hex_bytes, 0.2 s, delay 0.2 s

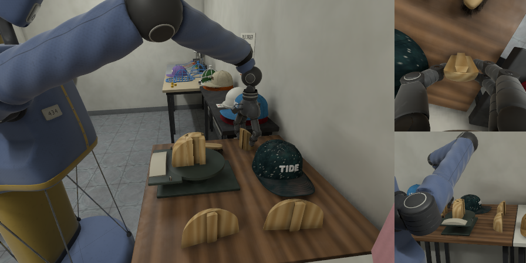R 203 420 816, 0 100 0, -37 0 93, 50, tips 0 -36 177, 15 36 178, -15 36 178. Base. Camera 469, -1 42 91, 100 3 0

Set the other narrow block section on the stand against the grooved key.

800800800800800800CAE8008AB7C48007897DB8007827DB800800800
